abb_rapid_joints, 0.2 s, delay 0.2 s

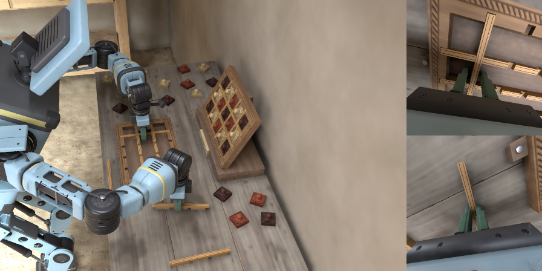R joints 117 48 -94 91 -94 84 -124, 559 -290 16, 0 -1 -100, 21 98 -1, 11. L joints 111 28 -87 103 -99 91 -105, 485 94 20, 0 0 -100, 0 -100 0, 30. Torso joints 351. Base. Camera 385 -1309 1238, 18 73 -66, 98 -22 3
T_ROB_R: MoveAbsJ [116.6,47.7,-93.6,91.4,-93.7,83.8,-123.6], vmax, fine, tool0;
T_ROB_R: g_MoveTo 11.2;
T_ROB_L: MoveAbsJ [111.2,28.1,-87.2,103.4,-98.8,90.5,-104.9], vmax, fine, tool0;
T_ROB_L: g_MoveTo 30.0;
Set_torso [351.3];
Set_base [0.0,0.0,0.0];

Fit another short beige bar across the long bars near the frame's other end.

T_ROB_R: MoveAbsJ [118.5,47.9,-92.5,92.4,-92.5,86.2,-123.1], vmax, fine, tool0;
T_ROB_R: g_MoveTo 0.1;
T_ROB_L: MoveAbsJ [113.7,29.0,-85.1,104.9,-95.8,93.1,-103.8], vmax, fine, tool0;
T_ROB_L: g_MoveTo 30.1;
